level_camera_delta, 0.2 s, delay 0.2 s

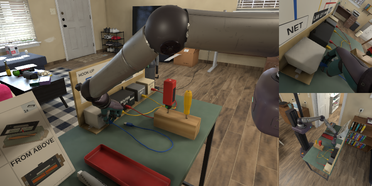R -144 458 690, -13 99 8, 56 1 83, 9, tips 14 33 124, 23 57 125, 6 58 125, -10 44 56, -22 41 51. Base. Camera 1261, -1 43 90, 100 2 0

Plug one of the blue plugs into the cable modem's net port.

R499500500500500500491t503518494i499492497m499492497r500499500l501499500 B500500500
